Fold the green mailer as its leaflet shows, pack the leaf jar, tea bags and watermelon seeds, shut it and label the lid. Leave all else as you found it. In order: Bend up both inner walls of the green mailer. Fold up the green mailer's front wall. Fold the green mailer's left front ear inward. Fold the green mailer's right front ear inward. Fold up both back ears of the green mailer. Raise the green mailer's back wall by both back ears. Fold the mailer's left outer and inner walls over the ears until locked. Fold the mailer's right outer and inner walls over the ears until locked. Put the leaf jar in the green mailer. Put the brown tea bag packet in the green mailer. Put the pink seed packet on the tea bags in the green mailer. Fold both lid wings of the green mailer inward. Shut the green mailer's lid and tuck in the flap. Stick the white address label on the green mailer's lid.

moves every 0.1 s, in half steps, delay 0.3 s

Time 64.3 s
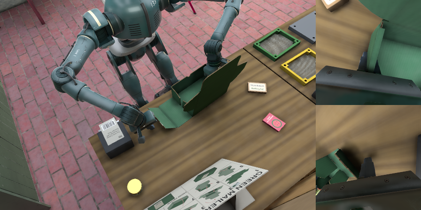C557 R472735371533591525413540471000e390668393 L553735427518596478420501440009e576666505

R546504530510500488500
R535498523502498495514
R518486514497494497500
R508472510493488494526
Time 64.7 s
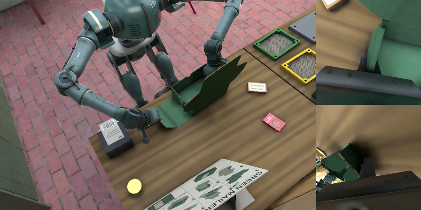C557 R483735379549579536420558483000e392673393 L553735427518596478420501440009e576666505

R511462511494486490500
R517460517497486486520
R526462524497484486500
R535468529492484490500
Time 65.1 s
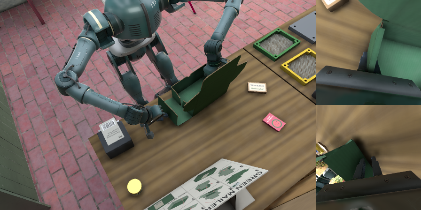C557 R485730382551578537424561476027e391672393 L553735427518596478420501440009e576666505

R548472535491484493500
R556476539492484495500
R558482540492484495500e540484493
R561488543490486495500
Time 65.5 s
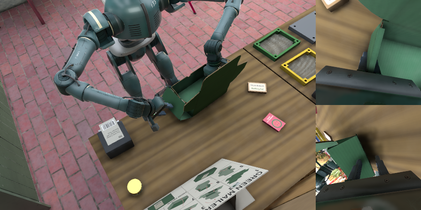C557 R492722388553575539433565465040e393670393 L553735427518596478420501440009e576666505

R559490542491492499500
R552490536494496507500
R536498522491498514500
R523512510484500521500
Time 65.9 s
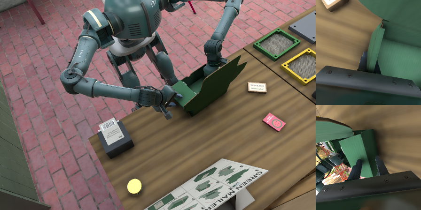C557 R504718397553576538439565455040e402667391 L553735427518596478420501440009e576666505

R510524498477504524500
R508532493471506524500
R509538490468506523500e542460510
R510536488465508520500e548456514
